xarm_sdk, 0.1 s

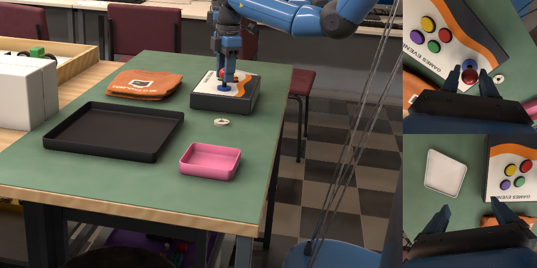R 515 -291 126, 0 0 -100, 0 100 0, 94. L 491 -51 99, 0 0 -100, -41 91 0, 44. Base. Camera 501 1420 528, 3 -92 -39, -100 -5 5
right.set_servo_cartesian([514.6, -291.5, 126.2, 179.7, 0.1, -180.0])
right.set_gripper_position(850)
left.set_servo_cartesian([490.7, -51.2, 98.6, 180.0, 0.1, -155.6])
left.set_gripper_position(397)
base.move(0.0, 0.0, 0.0)

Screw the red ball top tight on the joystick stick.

left.set_servo_cartesian([490.9, -51.3, 99.2, 180.0, 0.1, -128.1])
base.move(0.0, -0.2, 0.0)
